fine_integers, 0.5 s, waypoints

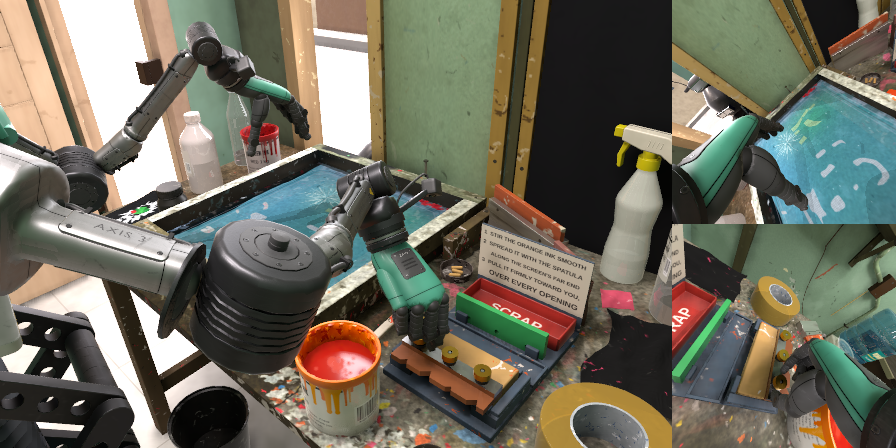R 514 -302 79, 0 1 -100, -8 -100 -1, 17, tips 15 24 124, 15 69 125, 7 43 74, -10 40 66, -22 39 59. L 555 125 234, 0 0 -100, -100 0 0, 96, tips 15 12 123, 21 -106 124, 4 -106 125, -13 -107 122, -28 -104 102. Base. Camera 118 -705 597, 48 72 -51, 81 -58 -7
51395,-30160,7940,-31292,1228,61,1694,1495,2428,12389,1537,6934,12531,653,4310,7395,-989,4033,6611,-2158,3886,5935,55527,12484,23427,22217,-22206,-25,9600,1503,1199,12308,2111,-10567,12423,402,-10621,12530,-1255,-10690,12154,-2814,-10437,10222,0,0,0

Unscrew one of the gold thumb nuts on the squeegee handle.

51366,-30174,7896,-31292,1190,101,761,1510,2952,12395,1546,6154,12501,649,4320,7416,-993,4050,6612,-2136,3882,5939,55555,12491,23415,22215,-22203,-25,9600,1502,1199,12308,2112,-10567,12423,402,-10621,12530,-1256,-10690,12154,-2815,-10437,10222,1,-6,-2
